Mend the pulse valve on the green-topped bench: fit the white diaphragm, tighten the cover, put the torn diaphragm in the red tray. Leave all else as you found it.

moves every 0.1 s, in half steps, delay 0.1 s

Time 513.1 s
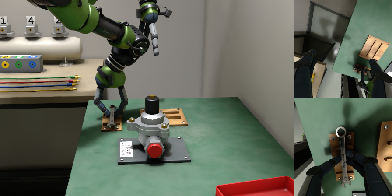C519 R467610536500600500600500507007t500489644i512512646m488512646e438511479 L496569587500600500532500405126t500575645i512427647m488426647e415520561

R497466497
R497458497
R499466498
R497480497
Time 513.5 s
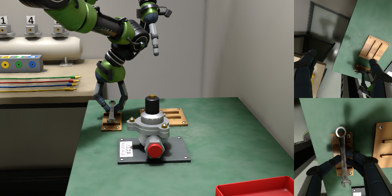C519 R467605536500600500600500507007t500489644i512512646m488512646e436513475 L496569587500600500532500405126t500575645i512427647m488426647e415520561

hold
hold
hold
R499472498497500500500
R506444500497502500500
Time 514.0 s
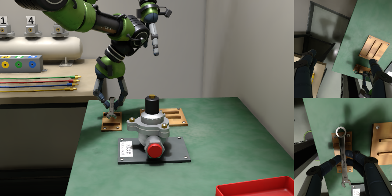C519 R467603536500600500600500507007t500489644i512512646m488512646e435513475 L496569587500600500532500405126t500575645i512427647m488426647e415520561

R540430500497512500500
R581434499497526500500t500523488m500479489
R619446500499536498500
R638458500499542498500
